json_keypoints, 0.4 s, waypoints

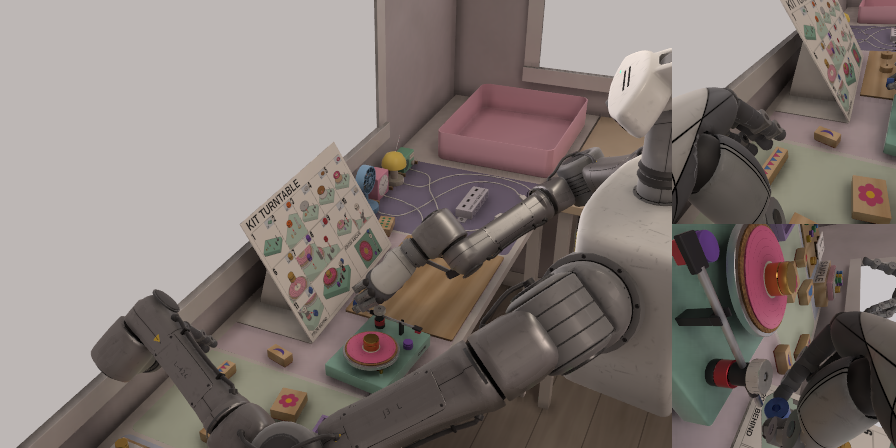R 634 -82 82, 70 4 -72, -6 100 0, 6, tips 16 35 134, 18 67 135, 7 49 68, -11 46 60. L 676 313 166, -29 -42 -86, -74 67 -7, 104, tips 9 10 133, 25 -112 135, 7 -113 135, -11 -113 131. Base. Camera -202 1037 1114, 53 -67 -51, -80 -60 -5
{"right": {"points": [550.1, -87.4, 168.3, 634.4, -95.4, 82.3, 632.8, -69.3, 82.2], "thumb": [16.1, 35.3, 134.1], "index": [18.2, 66.9, 134.9], "middle": [6.6, 48.5, 68.1], "ring": [-11.0, 46.4, 59.8]}, "left": {"points": [711.2, 363.4, 269.5, 630.6, 355.0, 161.6, 721.7, 271.9, 170.8], "thumb": [8.8, 9.9, 133.1], "index": [24.9, -112.5, 134.8], "middle": [6.5, -112.6, 135.3], "ring": [-11.4, -113.3, 131.3]}, "base": [0.0, 0.0, 0.000]}

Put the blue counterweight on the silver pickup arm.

{"right": {"points": [550.2, -88.3, 153.4, 634.9, -93.4, 68.0, 633.7, -73.4, 68.0], "thumb": [16.0, 44.1, 132.1], "index": [17.7, 58.8, 132.9], "middle": [6.6, 48.5, 67.1], "ring": [-11.0, 46.4, 59.7]}, "left": {"points": [711.2, 363.2, 269.6, 630.5, 354.9, 161.7, 721.6, 271.7, 170.8]}, "base": [0.0, -0.1, 0.000]}
